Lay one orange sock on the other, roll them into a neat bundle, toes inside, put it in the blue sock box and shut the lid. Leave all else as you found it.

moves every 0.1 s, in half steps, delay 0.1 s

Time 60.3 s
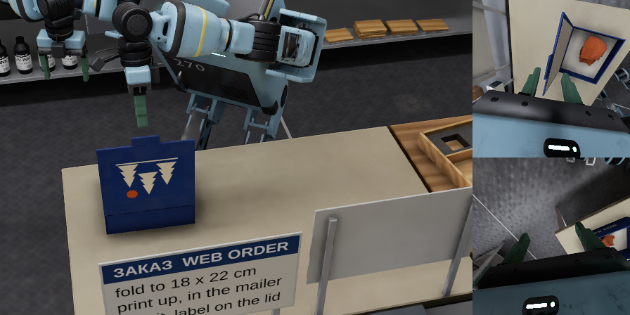C540 R395770653500600500600500494090e351737712 L454739565506596472481528594042e516715611

L502498483
hold
hold
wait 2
Le500508496
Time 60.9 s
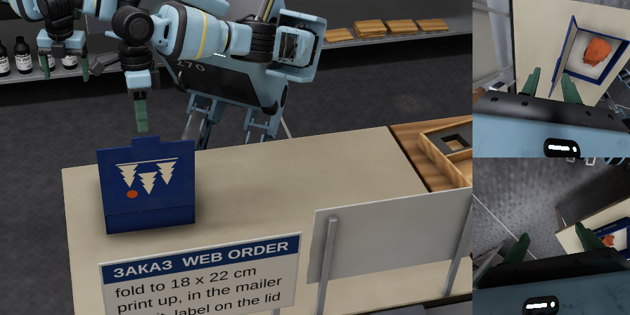C540 R395770653500600500600500494090e351737712 L454739562506596472482529594042e514716612

hold
L501506498e502512492
L503514495
L504530488
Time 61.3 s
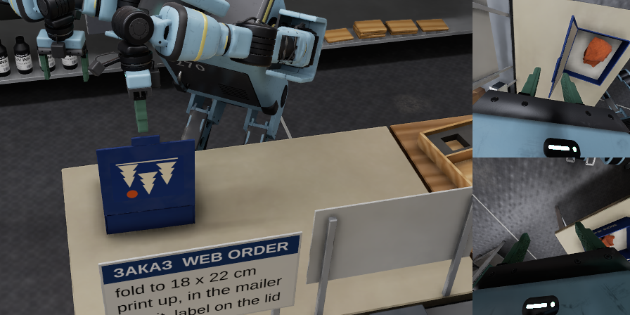C540 R395770653500600500600500494090e351737712 L454739562506596471482529594042e514717611

L505546482
L503550490498498499500
L499546511496498500500
L493534541491500500500
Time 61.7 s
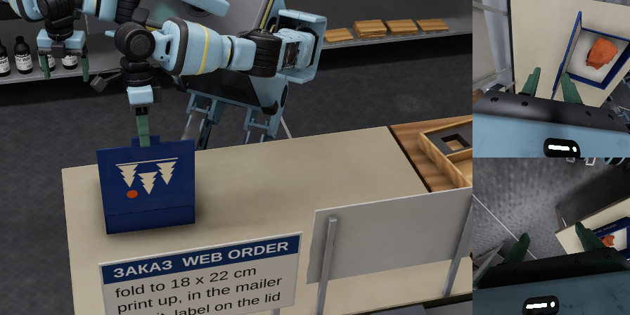C540 R395770653500600500600500494090e351737712 L455749560506595471481530593042e519723605

L486524576486500497500
L481522596482500495500
L481530600482500495500e501486507
L480542597482500495500e490488511
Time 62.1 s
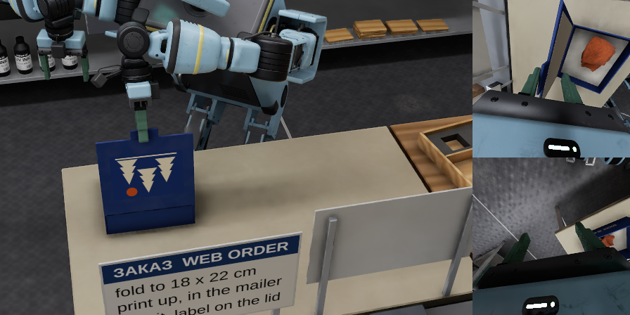C540 R395770653500600500600500494090e351737712 L452755574508592461482540590042e523722605

L481552591482500495500
L482562585484500496500
L484572580486500497500
L487580570486500497500
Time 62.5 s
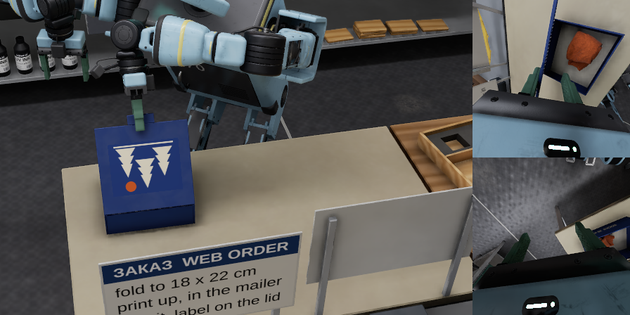C540 R395770653500600500600500494090e351737712 L448766594510585448483553583042e518721607

L488586559488500496500
L490588551492500498500
L491584540494500499500e460522513
L494574530e466506519
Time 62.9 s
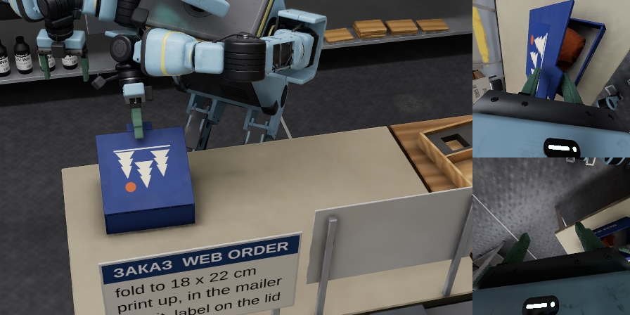C540 R395770653500600500600500494090e351737712 L445787609512579440484561578042e506728610

L496562521e473508513
L497556514
L498552513
L500544509
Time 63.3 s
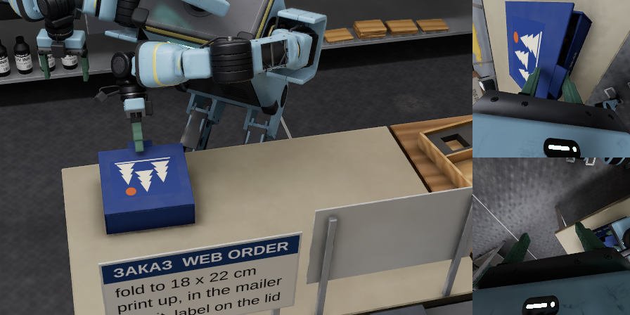C540 R395770653500600500600500494090e351736712 L444799613512579439484562577042e502730611

L499530506
L499516506
L499502506
L495488518
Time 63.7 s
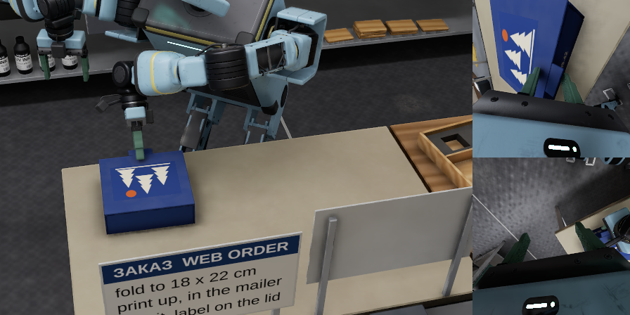C540 R395770653500600500600500494090e351737712 L444806614512578439484562577044e499734612

L493470537
L489448548506500501540e493490510
L489428553514500503540
L490418546521498504540
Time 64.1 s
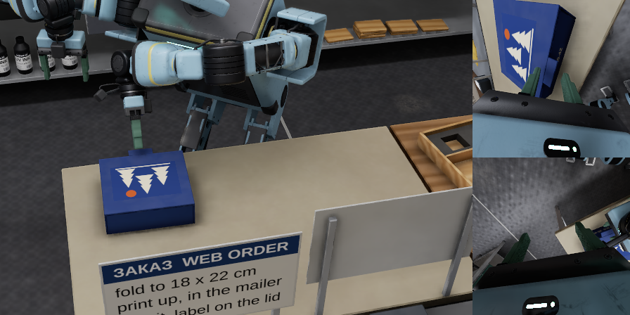C540 R395770653500600500600500494090e351737712 L442798623511581442484559579053e498731614

L492414538524498506530e519446512
L494428530522500505500e521446513
L497454519513500502500
L498482508506500501500
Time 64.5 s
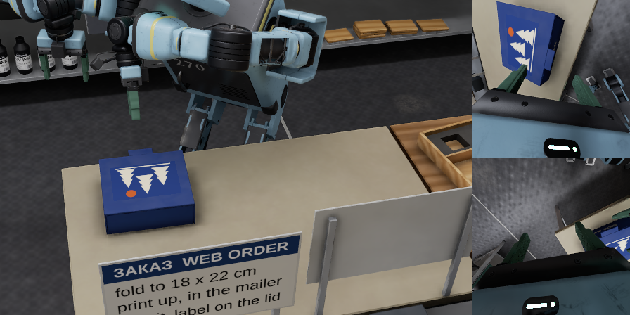C540 R395770653500600500600500494090e351736712 L441782630509589455482546587090e501722615

L497494501
hold
hold
hold
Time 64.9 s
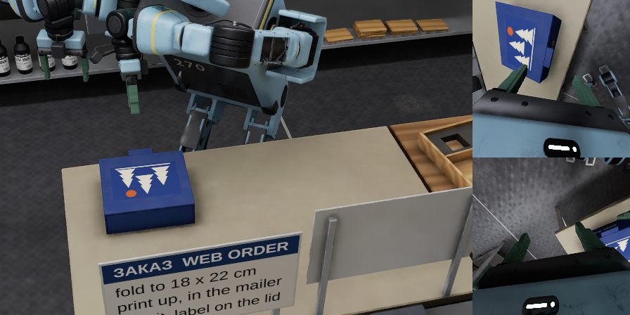C540 R395770653500600500600500494090e351737712 L441779631508590457482544588090e502721616

L500502500
hold
hold
hold
hold
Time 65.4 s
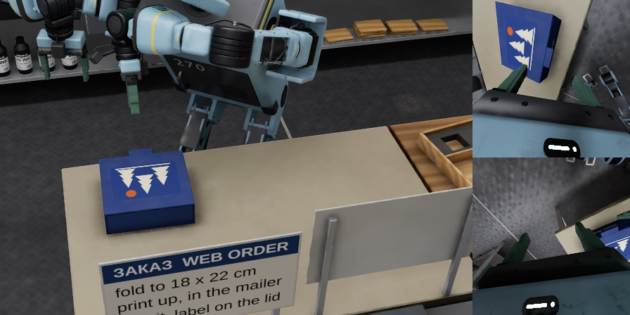C540 R395770653500600500600500494090e351737712 L441779631509590457482544588090e502721616

hold
hold
hold
hold
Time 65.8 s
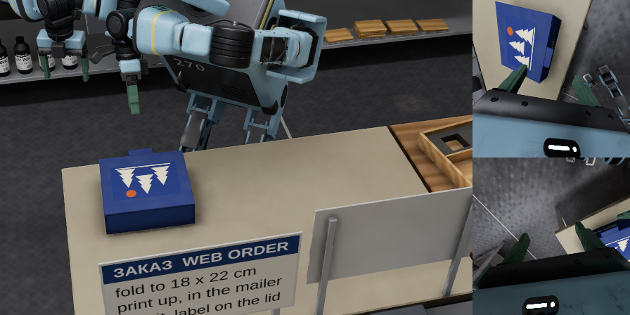C540 R395770653500600500600500494090e351737712 L441779631509590457482544588090e502722616

hold
hold
hold
hold
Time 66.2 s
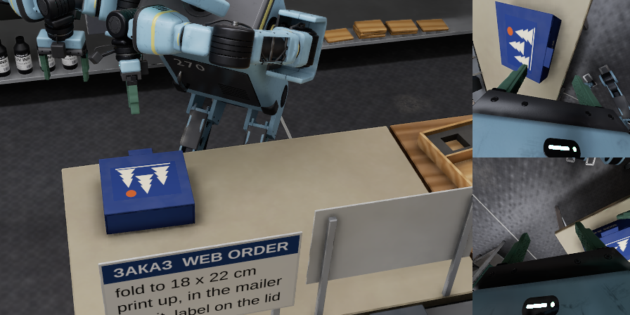C540 R395770653500600500600500494090e351737712 L441779631509590457482544588090e502722616

done
